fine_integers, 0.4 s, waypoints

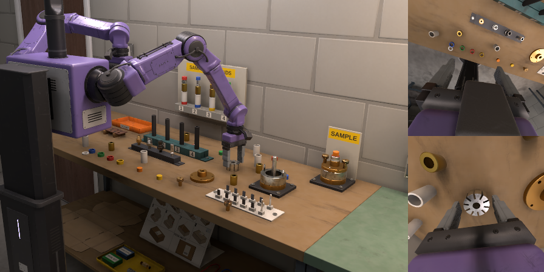R 494 -468 33, 0 0 -100, -96 27 0, 71. L 359 -4 307, 0 0 -100, 0 -100 0, 94. Base. Camera -957 -1215 646, 81 50 -30, 53 -85 2
49376,-46827,3333,18966,-25040,61,7141,35880,-425,30715,-31415,-5,5,9400,0,0,0

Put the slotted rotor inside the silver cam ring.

49372,-46848,4002,18986,-25066,68,4527,35888,-460,30727,-31416,-8,1,9400,8,0,1
